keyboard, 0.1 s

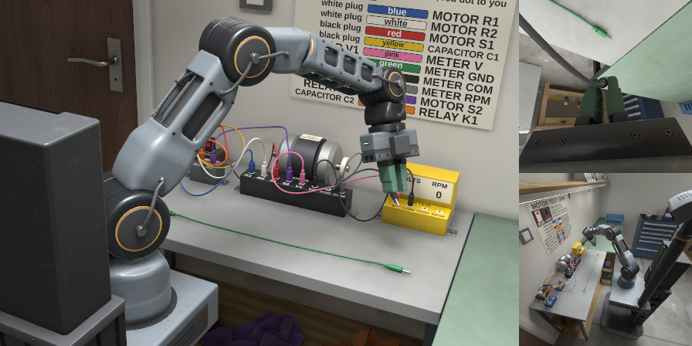R 275 526 1129, 17 90 -40, 93 -1 36, 10. Base. Camera 1492, 1 41 91, 100 -3 0

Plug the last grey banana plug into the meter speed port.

> d11 f1 w3 i6 e5 j1 x10
